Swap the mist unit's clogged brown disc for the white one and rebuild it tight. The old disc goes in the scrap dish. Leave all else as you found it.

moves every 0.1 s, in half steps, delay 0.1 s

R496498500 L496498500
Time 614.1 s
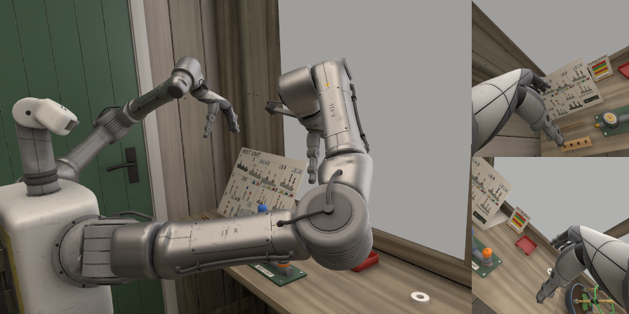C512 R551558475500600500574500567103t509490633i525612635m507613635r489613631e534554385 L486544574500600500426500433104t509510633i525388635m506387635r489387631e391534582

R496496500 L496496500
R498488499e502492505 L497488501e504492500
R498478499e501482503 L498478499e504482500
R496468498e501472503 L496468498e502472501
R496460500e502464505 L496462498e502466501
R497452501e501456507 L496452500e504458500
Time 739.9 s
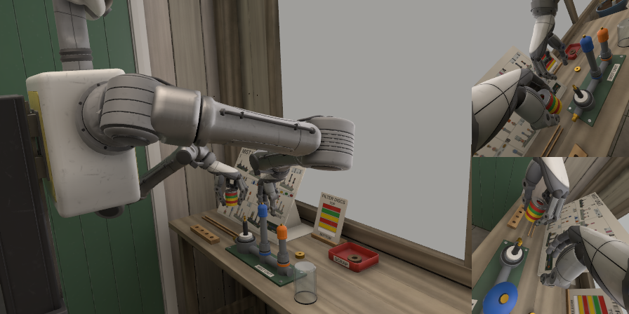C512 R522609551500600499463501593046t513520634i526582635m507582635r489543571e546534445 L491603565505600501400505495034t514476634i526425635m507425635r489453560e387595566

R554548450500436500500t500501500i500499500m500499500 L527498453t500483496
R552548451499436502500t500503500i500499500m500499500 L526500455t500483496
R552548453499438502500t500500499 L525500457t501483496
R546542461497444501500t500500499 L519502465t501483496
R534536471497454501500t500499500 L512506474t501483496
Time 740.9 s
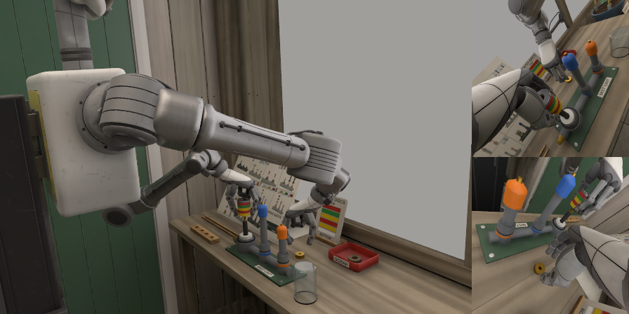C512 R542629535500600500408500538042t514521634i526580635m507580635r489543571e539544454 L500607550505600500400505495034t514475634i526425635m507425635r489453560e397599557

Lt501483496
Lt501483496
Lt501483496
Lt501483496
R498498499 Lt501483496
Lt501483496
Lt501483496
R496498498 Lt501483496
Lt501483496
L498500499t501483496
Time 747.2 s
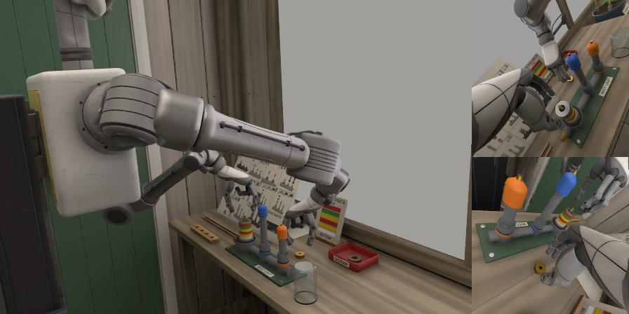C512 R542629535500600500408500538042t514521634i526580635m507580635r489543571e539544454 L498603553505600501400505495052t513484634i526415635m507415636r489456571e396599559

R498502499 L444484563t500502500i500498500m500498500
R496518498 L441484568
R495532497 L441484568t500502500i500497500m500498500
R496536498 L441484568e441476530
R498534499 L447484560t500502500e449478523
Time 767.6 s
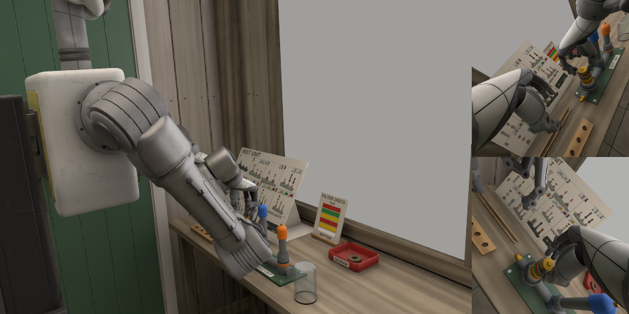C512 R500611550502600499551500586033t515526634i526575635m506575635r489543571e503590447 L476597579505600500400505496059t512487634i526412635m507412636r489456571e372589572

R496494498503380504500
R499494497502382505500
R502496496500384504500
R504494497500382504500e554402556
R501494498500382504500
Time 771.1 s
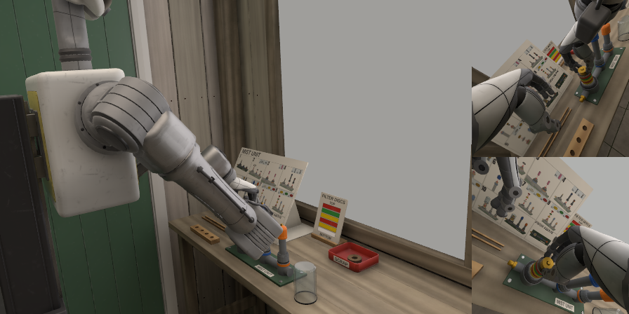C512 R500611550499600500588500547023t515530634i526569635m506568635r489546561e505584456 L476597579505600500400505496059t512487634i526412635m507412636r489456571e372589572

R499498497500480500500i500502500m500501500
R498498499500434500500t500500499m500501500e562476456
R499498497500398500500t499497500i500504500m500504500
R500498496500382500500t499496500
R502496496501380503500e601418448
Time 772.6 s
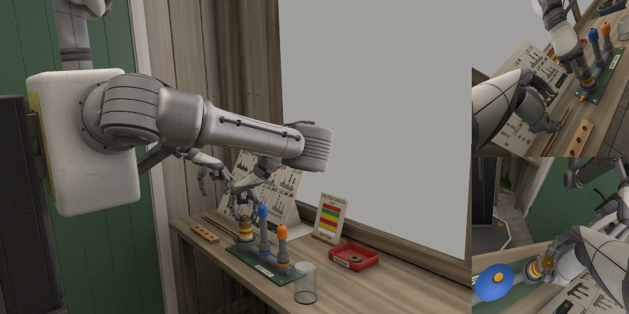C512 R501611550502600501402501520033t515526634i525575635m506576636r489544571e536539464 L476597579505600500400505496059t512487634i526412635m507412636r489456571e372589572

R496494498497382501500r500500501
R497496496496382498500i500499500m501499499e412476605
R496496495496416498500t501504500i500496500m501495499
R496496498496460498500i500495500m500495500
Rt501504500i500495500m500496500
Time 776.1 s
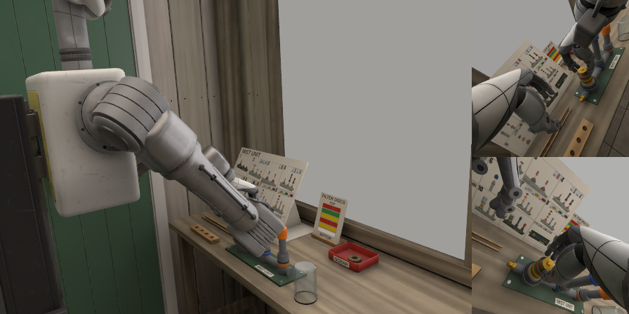C512 R500611550500600500589500546032t515526634i526574635m507574635r489544564e505584457 L476597579505600500400505496059t512487634i526412635m507412636r489456571e372589572

Rr500500504e406546502
R499500497e401538506
Rr500500502e417528507
hold
R500500496
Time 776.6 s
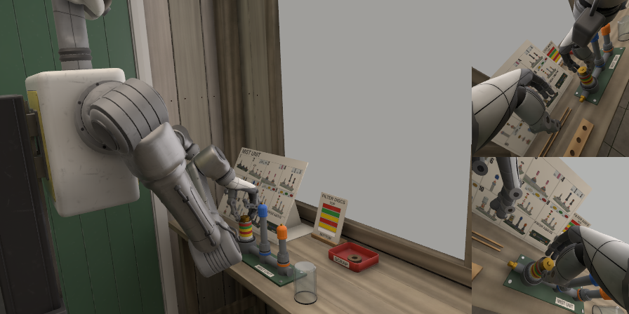C512 R500611550500600500589500546032t515526634i525575635m507575635r489543571e481595457 L476597579505600500400505496059t512487634i526412635m507412636r489456571e372589572

hold
hold
R499498497500492500500
R498498499500452500500e567492468
R500496500500408500500e636470437
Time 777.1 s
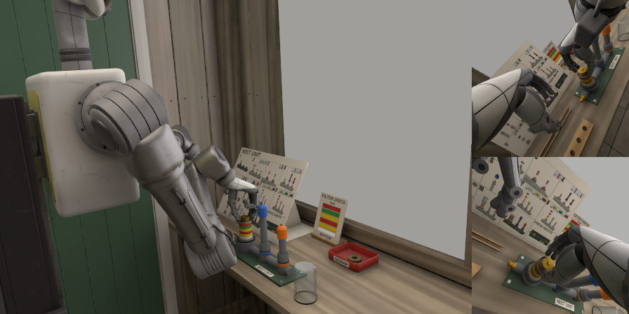C512 R500611550500600500588500548032t515526634i525575635m507575635r489543571e480596457 L476597579505600500400505496059t512487634i526412635m507412636r489456571e372589572

R503496495500386500500e663446429
R504496493499380502500e650432437
R500496496500380504500e627422457
R496494498500382504500
R499494497500382504500
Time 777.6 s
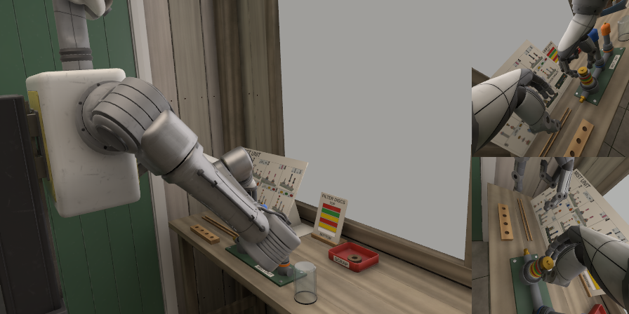C512 R500611550502600499509501600032t515526634i525575635m507575635r489543571e516582442 L476597579505600500400505496059t512487634i526412635m507412636r489456571e372589572

R502496496502382505500e579394531
R504494497502382505500
R503494499500382504500e519420583
R500492500498382504500
R496492500498382504500
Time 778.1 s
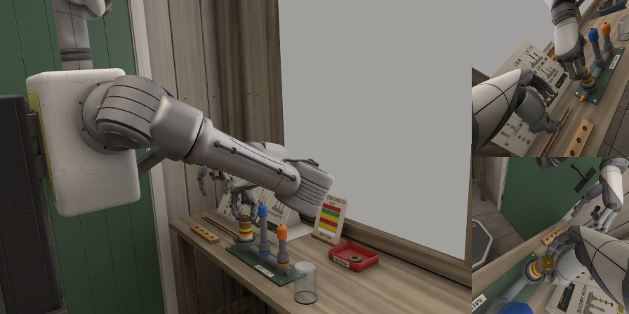C512 R501611550502600500416502554033t515526634i525575635m507575635r489543571e533557453 L476597579505600500400505496059t512487634i526412635m507412636r489456571e372589572

R496494500499382502500e455440621
R496494498499382502500
R499494497497382501500e428448616
R497496496496388498500i500499500m500498500e429444603
R498494499496430498500t501504501i500495500m500495500
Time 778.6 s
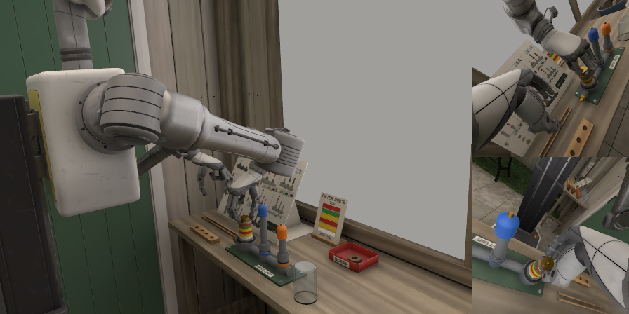C512 R501611550500600501413500451033t515526634i525575635m507575635r489543571e522543481 L476597579505600500400505496059t512487634i526412635m507412636r489456571e372589572

R499494497498472499500t501507501
Rt501504500i500495500m500495500
R500498496499508497500i500495500m500495500
R499498497499550497500t501511497i500495499m500495498r500500499e525504475
R499500497500594500500t502522493i499491497m499491496r500500497
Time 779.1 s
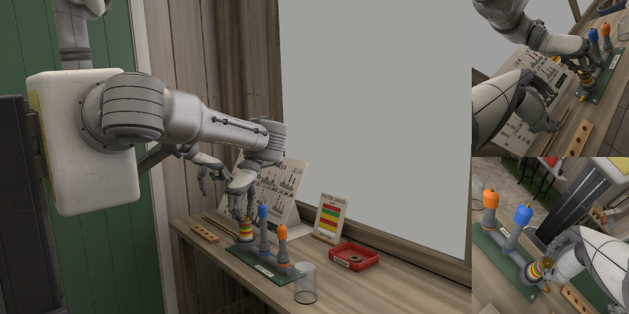C512 R500611550500600500431500427025t515529634i526571636m507570636r489543571e516539488 L476597579505600500400505496059t512487634i526412635m507412636r489456571e372589572

R502498496502614501500t503531489i498487495m499487494
R503498495502618501500t503530489m499488495r500500497e571528393
R501498494502620501500t503529489i497485495r500500497
R498498495504620502500t503528490m500488495r500500497
R498498495504616502500t503528490r500500497
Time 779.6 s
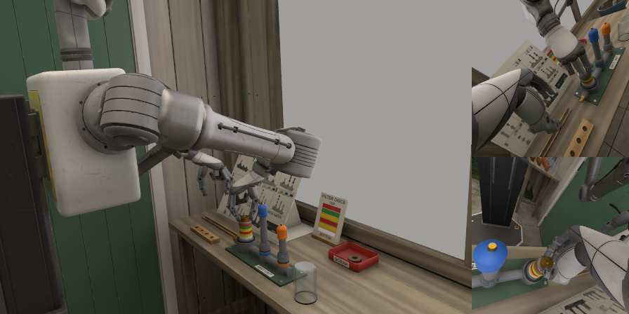C512 R501611550502600499401502516020t516533634i526571635m506568635r489543567e533544465 L476597579505600500400505496059t512487634i526412635m507412636r489456571e372589572

R498498495504610502500t502528490r500501497
R496498495504608502500t502528490r500501497
R495498497504608502500t502528490r500501497
R495498497504610500500t502528490e445610463
R494498499503614499500t502528489r500501498
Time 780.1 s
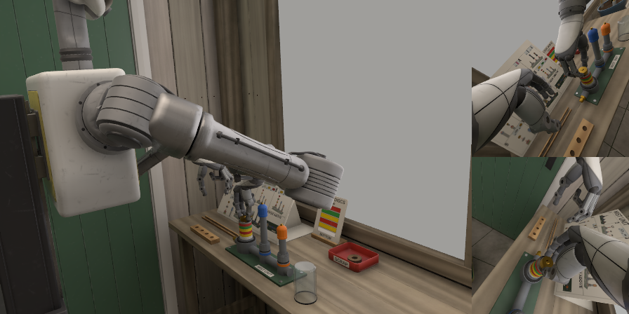C512 R501611550500600498463502593020t516532634i525570635m507568635r489544562e537557444 L476597579505600500400505496059t512487634i526412635m507412636r489456571e372589572

R496498500503618499500t502528489
R496498500503618499500t502528489r500502499
R496498500501620498500t502529489i498485495
R496498503501620498500t502528490i498486495m499489495e391548580
R496496503501590498500t501514496i499493498m500495498
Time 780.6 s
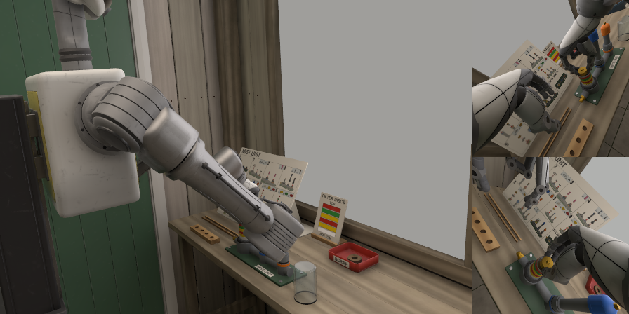C512 R501611549499600500563501578021t515532634i525570635m507568635r489546560e513582448 L476597579505600500400505496059t512487634i526412635m507412636r489456571e372589572

R497496501500542496500t500501500i500501500m500501500r500499500
R501496498499512497500t500499500
Ri500502501
R499498497500474500500i499502500m500500499
R498498499500430500500t500500499i500503500m500501500e566478454
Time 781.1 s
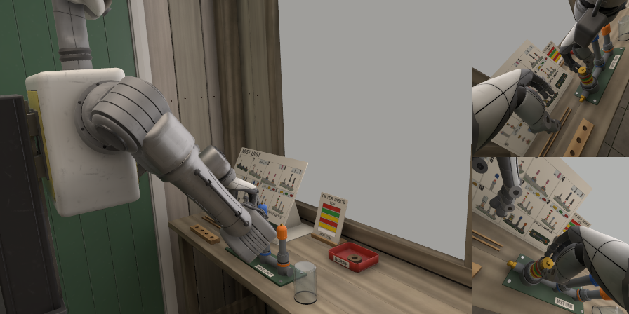C512 R501611550500600500589500546025t515529634i526570635m507570635r489546560e502586456 L476597579505600500400505496059t512487634i526412635m507412636r489456571e372589572

R501498498500400500500t500497499i500505500m500505500
R502498496500392500500i500503500m500505500e599444438
R500496496502390501500t500497500i500501500m500503500
R497496496503390504500t500499500m500501500r500499504
R499496497500390504500r500498506
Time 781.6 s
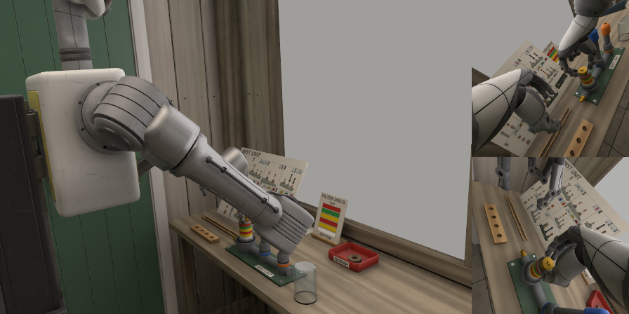C512 R500611550502600499525501597032t515526633i525575635m507575635r489546560e523574444 L476597579505600500400505496059t512487634i526412635m507412636r489456571e372589572

R502496496500392504500r500498508
R502496496500394504500i500501500r500499506
R504496497500396504500r500500505e530400557
R503492499503420504500t500502500i500497500m500498500
R498492499502460505500t501505501i500496500m500496501
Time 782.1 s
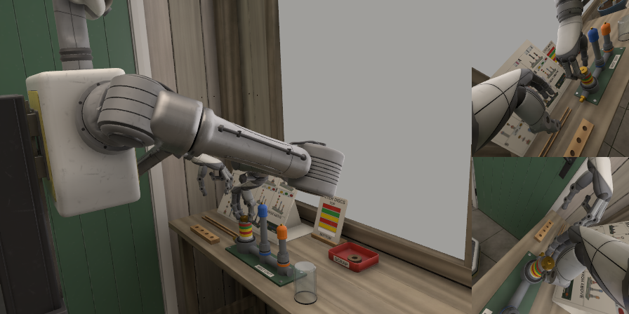C512 R501612550502600499433502574033t515526633i526575635m507575635r489543570e540547449 L476597579505600500400505496059t512487634i526412635m507412636r489456571e372589572

Rt501508501i500496500
R497496496t500503500i500496500m500496500
R499498497500500500500t500499500i500495500m500495500
Rt501506499i500498500m500497499
R499498497t502519495i499494498m500493497r500500498
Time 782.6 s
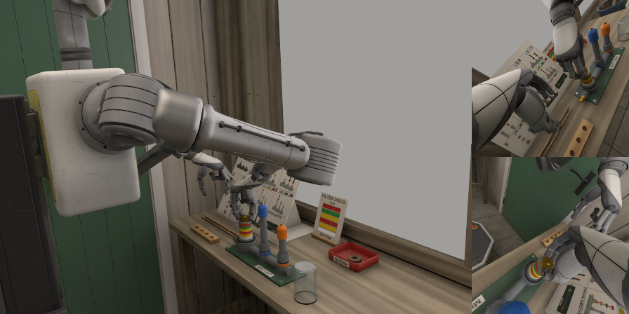C512 R500611550500600500421500561025t515529634i526570636m507570636r489544571e539544453 L476597579505600500400505496059t512487634i526412635m507412636r489456571e372589572

Rt503530490i498489496m499489495r500500497
Rt503531488i498487495m499487494r500500497
R497498496500514500500t503531488i498486495m499486494r500500497
R496498498500538500500t503530489r500500497
R496496498500554500500t503529489r500500497
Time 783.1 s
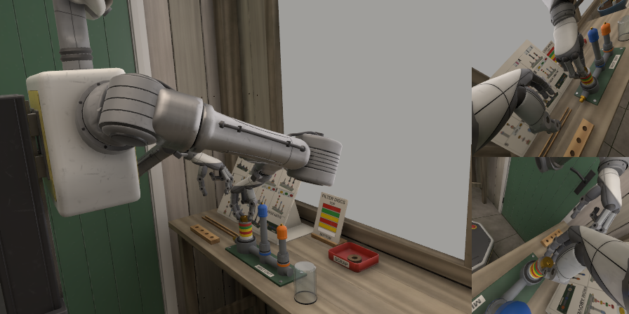C512 R501611550500600500423500564021t516532634i526570635m506569635r489544568e540545452 L476597579505600500400505496059t512487634i526412635m507412636r489456571e372589572

R496496495502560501500t503530489m500488495r500501497
R496498495503562499500t503530489r500501497
R495498497503562499500t503530489r500501497
R495498497502562501500t503529489m500490496r500501497
R496498498500562500500t503529489i497488496m500489495
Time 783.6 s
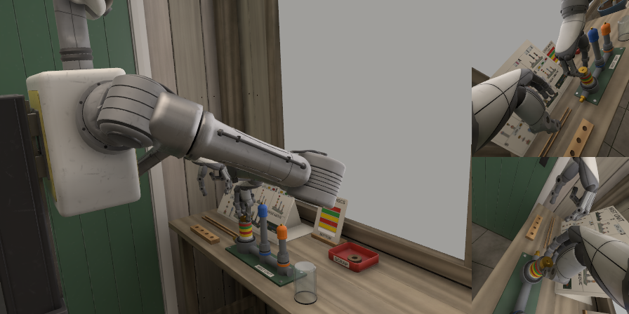C512 R501611550500600500465500594020t515532634i527569635m506568635r489545563e538555443 L476597579505600500400505496059t512487634i526412635m507412636r489456571e371589572

R498498499501562498500t503528490m500487495r500501498
R500498500501562498500t503528489m500486494r500501499
R500498500501564498500t503529489
R500498500501564498500t503529489
R505498498501564498500t503529489i497491497m499484494
